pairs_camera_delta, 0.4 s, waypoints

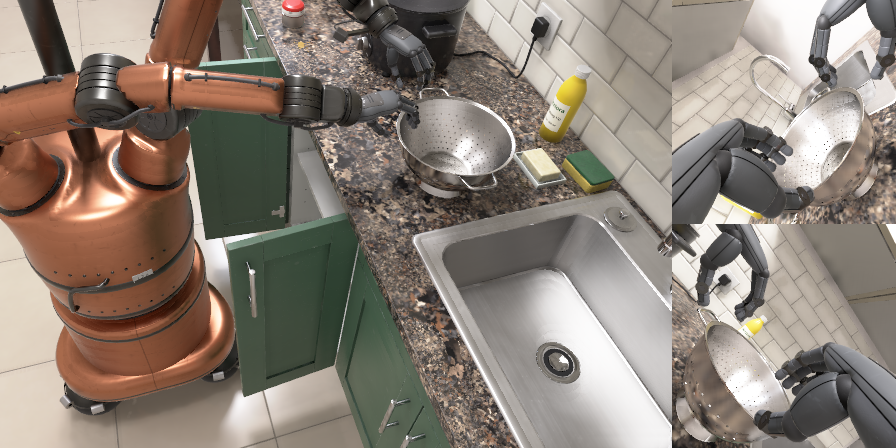R 114 -185 1022, 47 43 77, 83 -51 -22, 37, tips 13 15 104, 18 64 105, 3 64 105, -10 65 102. L 150 -284 1106, 22 81 54, -75 -22 62, 37, tips 13 -15 104, 18 -64 105, 3 -64 105, -10 -65 102. Camera 1735, 9 -64 -77

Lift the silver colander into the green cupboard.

R: position x=+10 y=+15 z=+31 rotation rx=-0.7 ry=+0.6 rz=-0.2 grip=+1 thumb thumb_x=+0 thumb_y=+1 thumb_z=+0 index index_x=+0 index_y=-1 index_z=+0 middle middle_x=+0 middle_y=-1 middle_z=+0 ring ring_x=+0 ring_y=-2 ring_z=+0 | L: position x=+6 y=+27 z=+22 rotation rx=+0.9 ry=-0.6 rz=+0.2 grip=+1 thumb thumb_x=+0 thumb_y=-1 thumb_z=+0 index index_x=+0 index_y=+1 index_z=+0 middle middle_x=+0 middle_y=+0 middle_z=-1 ring ring_x=+0 ring_y=+0 ring_z=+0
